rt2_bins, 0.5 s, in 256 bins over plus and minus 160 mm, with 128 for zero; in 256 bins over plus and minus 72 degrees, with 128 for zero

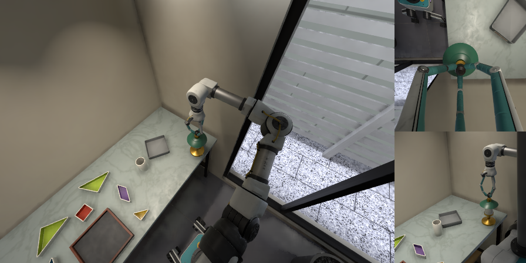R 498 -440 229, 0 0 -100, 92 -39 0, 21, tips 0 -16 199, 14 9 199, -16 9 199. Base. Camera 130 -63 976, 41 -42 -81, -72 -70 0

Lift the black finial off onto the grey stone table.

0 180 143 152 128 128 128 246 128 128 128 128 128 128 128 128 128 128 128 128
